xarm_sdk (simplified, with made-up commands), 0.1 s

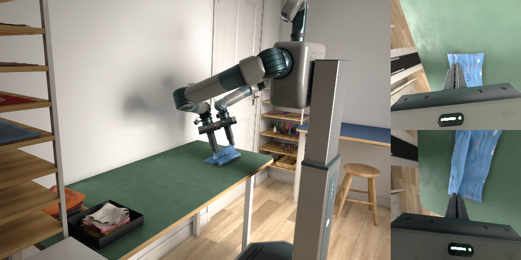R 468 -160 856, -37 1 -93, 93 1 -37, 3. L 464 34 854, -37 0 -93, 93 1 -37, 2. Base. Camera -464 1469 1396, 58 -78 -24, -80 -61 2
right.set_servo_cartesian([467.8, -160.3, 855.6, -158.1, -0.7, 90.6])
right.set_gripper_position(18)
left.set_servo_cartesian([464.2, 34.2, 854.2, -158.3, 0.0, 90.6])
left.set_gripper_position(15)
base.move(0.0, 0.0, 0.0)

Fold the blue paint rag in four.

right.set_servo_cartesian([491.9, -160.5, 838.4, -155.3, -0.7, 90.6])
right.set_gripper_position(30)
left.set_servo_cartesian([488.2, 34.1, 837.0, -155.6, 0.0, 90.6])
left.set_gripper_position(27)
base.move(0.0, 0.2, 0.0)
